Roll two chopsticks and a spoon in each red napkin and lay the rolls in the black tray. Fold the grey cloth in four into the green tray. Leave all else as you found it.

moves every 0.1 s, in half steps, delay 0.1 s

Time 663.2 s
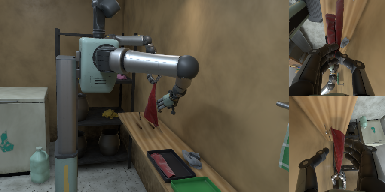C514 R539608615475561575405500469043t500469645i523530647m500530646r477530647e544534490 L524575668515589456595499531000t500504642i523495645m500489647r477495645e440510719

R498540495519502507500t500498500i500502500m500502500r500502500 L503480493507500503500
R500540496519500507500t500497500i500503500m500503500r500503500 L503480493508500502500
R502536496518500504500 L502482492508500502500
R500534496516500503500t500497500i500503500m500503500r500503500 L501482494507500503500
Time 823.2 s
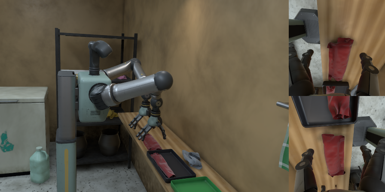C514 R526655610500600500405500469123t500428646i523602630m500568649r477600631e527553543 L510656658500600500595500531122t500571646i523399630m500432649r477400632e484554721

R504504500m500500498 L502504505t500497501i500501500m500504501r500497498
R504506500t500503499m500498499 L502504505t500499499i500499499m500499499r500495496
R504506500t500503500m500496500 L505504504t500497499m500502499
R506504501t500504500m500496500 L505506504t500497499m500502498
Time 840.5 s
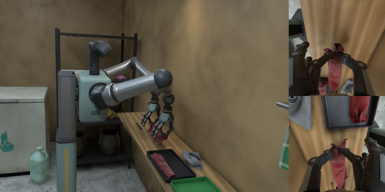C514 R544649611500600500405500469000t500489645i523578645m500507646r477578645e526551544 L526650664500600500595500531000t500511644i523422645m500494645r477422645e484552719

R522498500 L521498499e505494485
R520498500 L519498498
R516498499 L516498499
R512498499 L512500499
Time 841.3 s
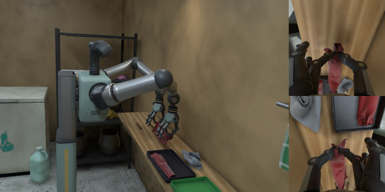C514 R551648610500600500405500469000t500489645i523578645m500507646r477578645e526551545 L533649663500600500595500531000t500511644i523422645m500494645r477422645e486551715

R498500499
hold
hold
hold
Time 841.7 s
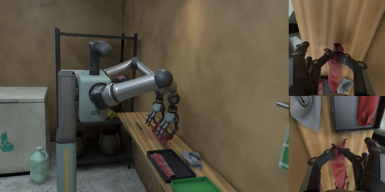C514 R551648610500600500405500469000t500489645i523578645m500507646r477578645e526551545 L533649663500600500595500531000t500511644i523422645m500494645r477422645e486551715

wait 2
B500493500
B500481500
B500467501
B500456501
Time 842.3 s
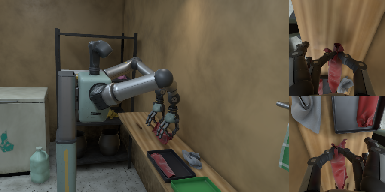C514 R552647608500600499405500469000t500489645i523578645m500507646r477578645e527551541 L534649661500600500595500531000t500511644i523422645m500494645r477422645e487551711

B500448501
B500443501
B500442501
B500444501
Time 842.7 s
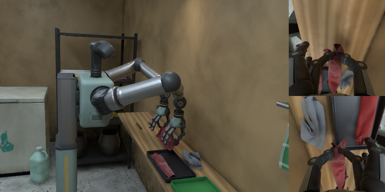C514 R560648583500600500405500469000t500489645i523578645m500507646r477578645e537551515 L542649636500600500595500531000t500511644i523422645m500494645r477422645e495551684

B500450501
B500457501
B500469500
B500483500
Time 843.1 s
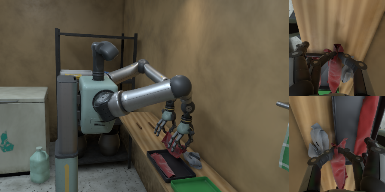C514 R566648565500600500405500469000t500489645i523578645m500507646r477578645e542551500 L548649618500600500595500531000t500511644i523422645m500494645r477422645e500551669

hold
hold
hold
hold
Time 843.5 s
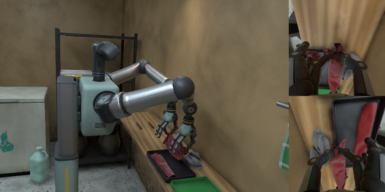C514 R567648562500600500405500468000t500489645i523578645m500507646r477578645e543551496 L549649614500600500595500531000t500511644i523422645m500494645r477422645e501551666

hold
hold
hold
hold
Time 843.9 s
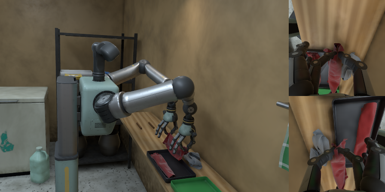C514 R568648561500600500405500469000t500489645i523578645m500507646r477578645e543551496 L549649614500600500595500531000t500511644i523422645m500494645r477422645e501551665

hold
hold
hold
R502500492 L502500492
R507502486 L508502484
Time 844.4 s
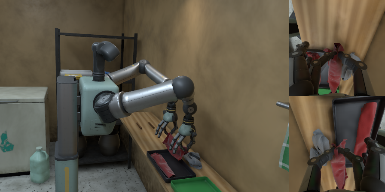C514 R567648561500600500405500469000t500489645i523578645m500507646r477578645e543551496 L549649614500600500595500531000t500511644i523422645m500494645r477422645e501551665

R512502479499500502500 L512502479499500502500
R514502476 L514502476
R515502472499500502500 L515500474499500502500
R515500469499500502500 L515500469
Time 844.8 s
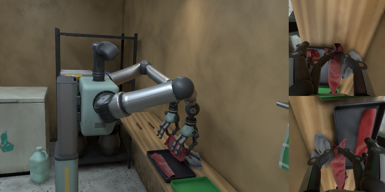C514 R571648557499600500405499468000t500489645i523578645m500507646r477578645e542552492 L552649609499600500595501531000t500511644i523422645m500494645r477422645e505552659

R515500469499500502500 L515502467499500502500
R516502470499500502500 L516502470
R516502470499502502500 L518502471499502502500
R516502470499502502500 L516502470
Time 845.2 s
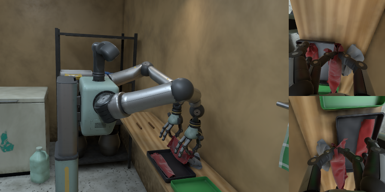C514 R575648550497600499405497469000t500489645i523578645m500507646r477578645e541553489 L556649602497600499595503531000t500511644i523422645m500494645r477422645e508554651

R515502472499500502500 L515500474499500502500
R513500477 L513500477
R509500480499500502500 L512502479
R508500484 L509502482
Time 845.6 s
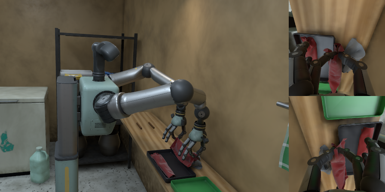C514 R578648544496600499405496469000t500489645i523578645m500507646r477578645e541553487 L560649597496600499595504531000t500511644i523422645m500494645r477422645e509555646

R504500491 L502500490
R499500497 L498500499497500501500
L496500503
L496500503500500500500
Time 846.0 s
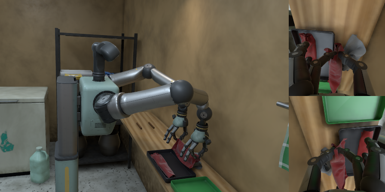C514 R579648542495600499405495469000t500489645i523578645m500507646r477578645e541554486 L561649594495600498595505531000t500511644i523422645m500494645r477422645e510555643

hold
hold
hold
hold
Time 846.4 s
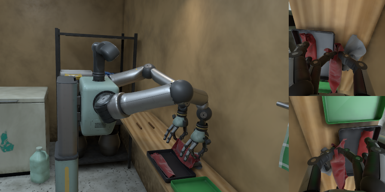C514 R579648542495600499405495469000t500489645i523578645m500507646r477578645e540554486 L561649594495600498595505531000t500511644i523422645m500494645r477422645e510555643

hold
hold
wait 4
R499506502e502494510 L499506502
R499512502e504498511 L499512502
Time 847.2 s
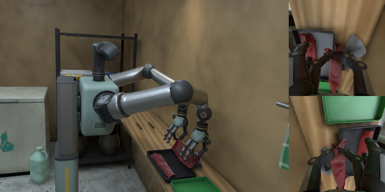C514 R579648542495600499405495469000t500489645i523578645m500507646r477578645e541553487 L561649594495600498595505531000t500511644i523422645m500494645r477422645e510555643

R500514504499500502500 L498516504499500502500
R500516504 L498518504
R500518504 L498518504499500502500
R499520502499500502500 L498520504
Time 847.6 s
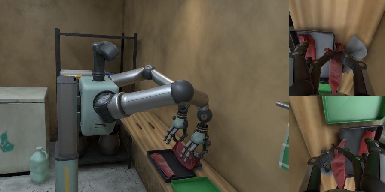C514 R580651542494600498405494469000t500489645i523578645m500507646r477578645e542554488 L561652595494600498595506531000t500511644i523422645m500494645r477422645e511557643

R499520502 L496520503499500502500
R498518504499500502500 L496518503
R498516504 L499516502499500502500
R499514502499500502500 L499514502
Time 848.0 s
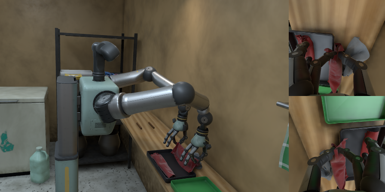C514 R580655543493600498405492469000t500489645i523578645m500507646r477578645e543556490 L561656595493600498595508531000t500511644i523422645m500494645r477422645e512560642

R496512500 L496512500499500502500
R491510500499500502500 L491510500499500502500
R487508498498500504500 L486510498498500504500
R482506496 L482508496498500504500
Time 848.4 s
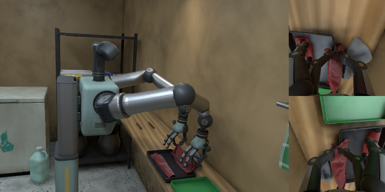C514 R580658543491600497405491469000t500489645i523578645m500507646r477578645e544558490 L561659595491600497595509531000t500511644i523422645m500494645r477422645e512562642

R480506495499500502500 L480506495498500504500
R478506494498500504500 L478506494
R478508494 L478508496498500504500
R479508497498500504500 L481508498
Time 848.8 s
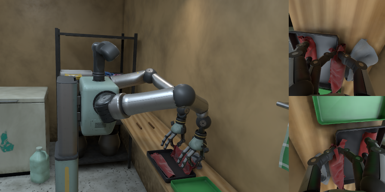C514 R576660541489599496406488469000t500489645i523578645m500507646r477578645e544558489 L557661593489599496594512531000t500511644i523422645m500494645r477422645e512563643

R482508496500500504500 L482508496498500504500
R484508497 L482508496
R484508497499500502500 L484510497501500503500
R484508497498500504500 L484510497501500503500
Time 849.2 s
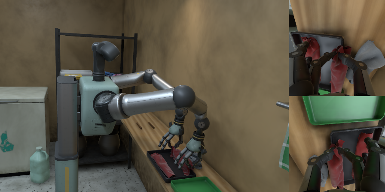C514 R572661540486599496406486469000t500489645i523578645m500507646r477578645e543560488 L553662592486599495594515530000t500511644i523422645m500494645r477422645e513564645

R484510497 L484510497499500502500
R486510496499500502500 L486508498499500502500
R486508498 L487508498499500502500
R487508498499500502500 L488508497499500502500
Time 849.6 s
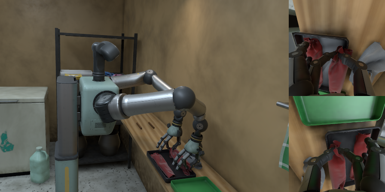C514 R570663539484599495406484470000t500489645i523578645m500507646r477578645e543560487 L551664592484599495594516530000t500511644i523422645m500494645r477422645e513565645

R489508499 L490510498499500502500
R490508498499500502500 L489510499e500500500
R490506498 L489508499499500502500e500500500
R490506498 L490506498
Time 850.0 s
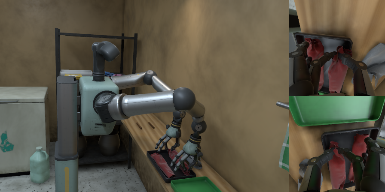C514 R567665539483598495406482470000t500489645i523578645m500507646r477578645e543562486 L548666591483598495594518530000t500511644i523422645m500494645r477422645e513566645

R491506500 L492506498
R493506501499500502500 L491506500
R493504501 L493506501
R494504499 L494506499499500502500
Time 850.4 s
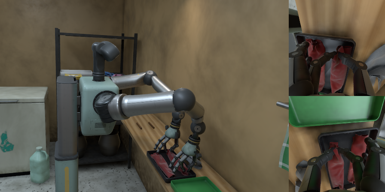C514 R566666538482598494407481470000t500489645i523578645m500507646r477578645e544562486 L547667590482598494594518530000t500511644i523422645m500494645r477422645e513567646

hold
R496502500
hold
hold
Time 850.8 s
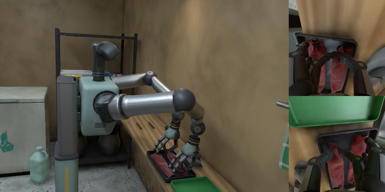C514 R565666538482598494407481470000t500489645i523578645m500507646r477578645e543562486 L547668590482598494593519530000t500511644i523422645m500494645r477422645e513567646

hold
R496502500 L496502500
R494504499 L491504500
R492504498 L489504499
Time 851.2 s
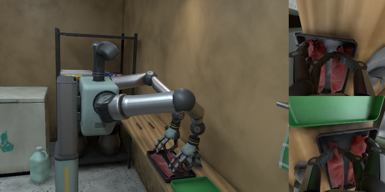C514 R565667538482598494407481470000t500489645i523578645m500507646r477578645e543562486 L547668590482598494593519530000t500511644i523422645m500494645r477422645e513567646

R490504498 L490504498
R489504499 L492504498
R491502500 L491504500
R494502499t500507497i500506497m500491496r500506497 Lt500493497m500510496
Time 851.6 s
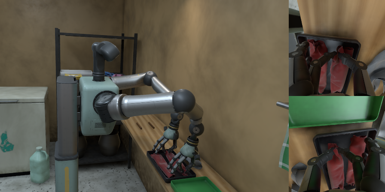C514 R564667537482598494407481470000t500489645i523578645m500507646r477578645e543563485 L545668590482598494593519530000t500511644i523422645m500494645r477422645e513568646

R496500500t500502499i500514492m500498499r500516491 L496502500
R496500500t500497500i500519489m500505501r500519488 L496502500t500495498i500494497m500506497r500494497
Ri500515490m500505501r500517489 Lt500499500i500484491m500499500r500486492
Rt500497500i500511492m500505501r500511492 Lt500502501i500480488m500495501r500478486
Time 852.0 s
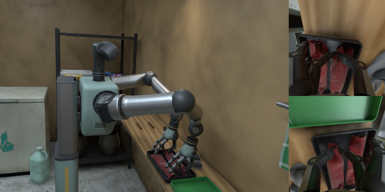C514 R563667537482598494407481470001t500489645i523591638m500508646r477591637e543563484 L544669589482598494593519530000t500511644i523421644m500493645r477421645e513568647

Ri500507494m500502500 L497500501t500503501i500483489m500494502r500483489
R496500500t500497500m500503500 Lt500505501i500489492m500494501r500488491
Rt500498500m500502500 L496500500t500503500
Rr500501499 Lt500502500m500498500
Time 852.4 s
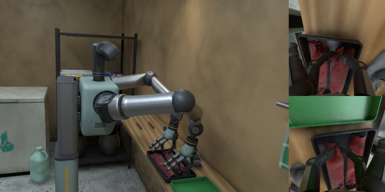C514 R563667537482598494407481470009t500486645i523602630m500513647r477602630e543563484 L544668589482598494593519530008t500514645i523400631m500488647r477400631e513568647

Rt500499500m500501500 Lt500501500m500499500
Rt500498500m500502500 Lt500502500m500498500
Rt500498500 Lt500502500
hold
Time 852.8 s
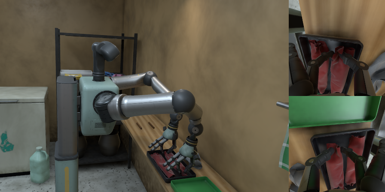C514 R563667537482598494407481470013t500484645i523603629m500515647r477601630e543563484 L544668589482598494593519530014t500516645i523398630m500485647r477397629e513568647

Lt500502500m500499500
Rt500497500m500503500 Lt500503500m500498500
R496500500 L495500502m500498500
Rm500502500
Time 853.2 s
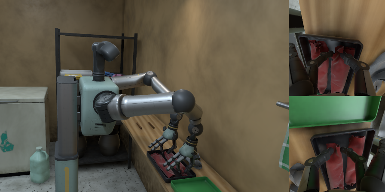C514 R563667537482598494407481470016t500482645i523603629m500516647r477601630e543563484 L544668589482598494593519530017t500518645i523398630m500484647r477397629e513568647

Lm500498500
Rt500498500m500502500 Lt500502500m500497500
Rt500498500 Lt500502500m500498500
hold
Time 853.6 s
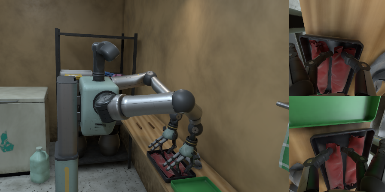C514 R562667537482598494407481470021t500480645i523603629m500519647r477601630e543563484 L543668589482598494593519530022t500520645i523398630m500481647r477397629e513568647

Lt500502500m500499500
Rt500497500m500502500 Lt500503500m500498500
hold
hold
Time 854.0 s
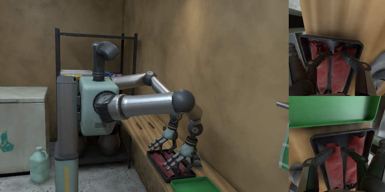C514 R562667537482598494407481470025t500478645i523603629m500521647r477601630e543563484 L543668589482598494593519530026t500523645i523398630m500479647r477397629e513568647

R498500499t500499500 Lm500499500
R498498499t500499500m500501500e498490504 L497498501t500501500m500499500
R498496499 L496496503t500501500m500498500
R498490499t500499500m500502500 L496492503t500501500
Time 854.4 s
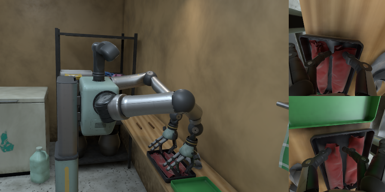C514 R563667537482598494407481470028t500476645i523603629m500522647r477601630e543562484 L543668589482598494593519530028t500524645i523398630m500478647r477397629e513568647

R496488498m500501500 L496488503t500501500
R498486499t500498500m500502500 L496484503t500502500m500499500
R499484497t500499500m500501500 L496484503m500499500
R499482497t500498500m500502500 L496484503m500498500
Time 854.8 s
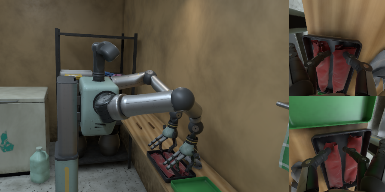C514 R563664536482598494407481470031t500475645i523603629m500523647r477601630e541560483 L543665590482598494593519530031t500525645i523398630m500476647r477397629e512565648

R498480499 L497482505t500501500m500499500
R502478505499500497500 L498478510501500498500
R508476511501500494500 L500476513501500494500
R514470518502500490500 L503472517502500492500
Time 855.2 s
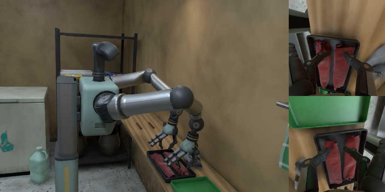C514 R564659536483598494406482470034t500474645i523603629m500525647r477601630e540558482 L543660591483598494594518530034t500526645i523398630m500475647r477397629e511562650

R518466522504500486500 L503470521502500490500
R522466524505500485500 L504468524503500488500e485468517
R522468524505500485500 L504470524505500489500e485466513
R519472520504500486500 L506474520504500491500
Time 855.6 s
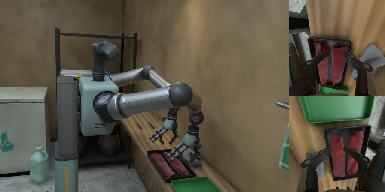C514 R569652541493600498405493469034t500473645i523603629m500525647r477601630e539554482 L545653596491600497595510530034t500526645i523398630m500475647r477397629e508556654

R516478517503500488500 L503480517502500492500
R508488511 L502488510
hold
R499500502501500498500
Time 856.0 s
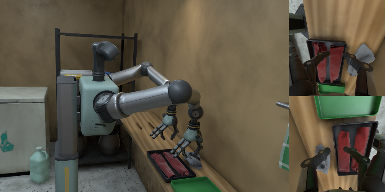C514 R572648544500600499405500469034t500473645i523603629m500525647r477601630e539553482 L546650599495600498595505531034t500526645i523398630m500475647r477397629e506553656

hold
hold
Lm500499500
Lt500507503i500503503m500493502r500504504
Lt500523505i500512509m500480503r500513510
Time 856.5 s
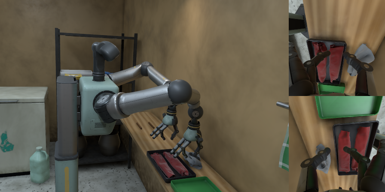C514 R572648544500600500405500469034t500473645i523603629m500525647r477601630e538553482 L546649599495600498595505531034t500526645i523398630m500475647r477397629e506553656

Lt500539502i500519513m500464502r500521514
Lt500539498i500524513m500463498r500523513
Lt500531495i500517509r500517509
Lt500517495m500484496r500509504
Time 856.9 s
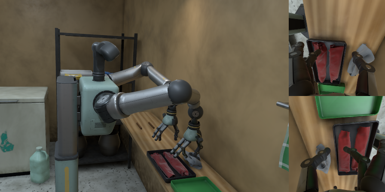C514 R572648544500600500405500469034t500473645i523603629m500525647r477601630e538553482 L546649599495600498595505531108t500563649i523420644m500438649r477420644e506553656

Lt500509497i500504502
Lm500495499
hold
Rt500493503i500496504m500507502r500498502 Lt500501500
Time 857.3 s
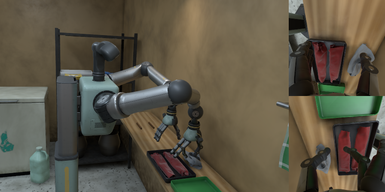C514 R572648544500600500405500469034t500473645i523603629m500525647r477601630e538553482 L546649599495600498595505531126t500575645i523425647m500427646r477426646e506553656

Rt500477505i500487510m500523504r500491507
Rt500461502i500478515m500534502r500481513
Rt500461498i500479512m500540497r500476513
Rt500469494i500483508r500482509
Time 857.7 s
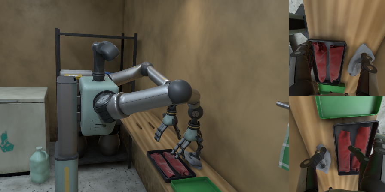C514 R572648544500600500405500469073t500455650i523591638m500546651r477592637e538553482 L546649599495600498595505531126t500576645i523426647m500426646r477426646e506553656

Rt500483495r500490504
Rt500491497m500506498
Rt500496499
Rt500501500i500496501m500498500r500496501 Lt500498500i500502500m500503500r500502500
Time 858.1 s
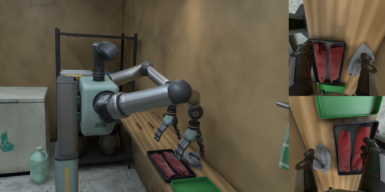C514 R572648544500600500405500469126t500426645i523574646m500573647r477575646e538553482 L546649599495600498595505531126t500576645i523426647m500426646r477426646e506553656

R500502504t500502500 L503502504501500498500t500498501m500502501
R504504511t500501500m500499500r500498500 L508504506t500495502i500503501m500503501r500503501
R507504514501500498500t500503500i500497500m500497500r500496500 L514504509501500498500t500498500i500502500m500503500r500502500
R508504515i500499500m500499500r500499500 L517504510502500496500t500497499i500504500m500504500r500505500
